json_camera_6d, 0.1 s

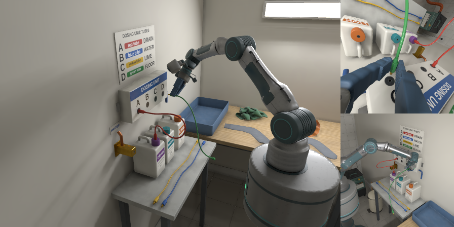R 19 -114 1445, -48 88 1, -36 -19 -91, 14. Base. Camera 1712, -1 -90 -43
{"arm": {"position": [0.019, -0.114, 1.445], "rotation": [0.800, 0.440, -0.408, -0.360, -0.191, -0.913], "gripper": 0.014}, "base": [0.000, 0.000, 0.000]}

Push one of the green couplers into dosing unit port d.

{"arm": {"position": [0.018, -0.114, 1.443], "rotation": [0.801, 0.439, -0.408, -0.360, -0.191, -0.913], "gripper": 0.000}, "base": [0.000, 0.000, 0.000]}
